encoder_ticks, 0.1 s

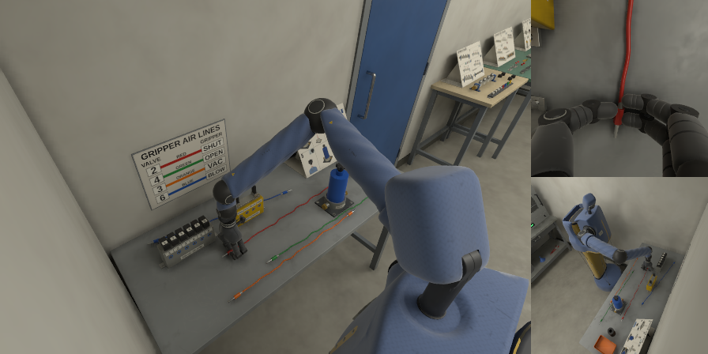R joints 104 26 -128 103 -57 6 -13, 749 -133 0, 0 0 -100, -100 5 0, 5, tips 0 -14 157, 15 12 158, -15 14 159. Torso joints 727. Base. Camera 80 354 1098, 53 -56 -64, -73 -68 -1
3235,2343,594,3214,1401,2117,1900,5,0,-14,157,15,12,158,-15,14,159,727,0,0,2048

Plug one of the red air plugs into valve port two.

3237,2344,595,3216,1400,2116,1901,0,0,-1,149,15,1,153,-15,2,153,727,0,0,2048
